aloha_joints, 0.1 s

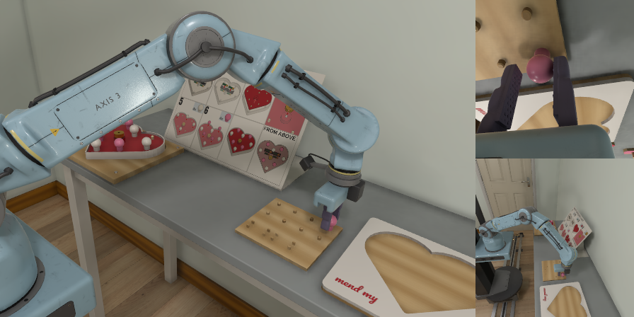R joints 27 56 -16 70 -3 66 29, 586 -369 837, 0 -1 -100, 100 -3 0, 34. Torso joints 467. Base. Camera -73 -570 1303, 73 50 -47, 60 -80 6
[0.473, 0.972, -0.272, 1.217, -0.055, 1.155, 0.507, 0.47, 0.467, 0.000, 0.000, 0.000]

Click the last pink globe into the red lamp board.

[0.472, 0.972, -0.272, 1.217, -0.055, 1.156, 0.507, 0.00, 0.467, 0.000, 0.000, 0.000]
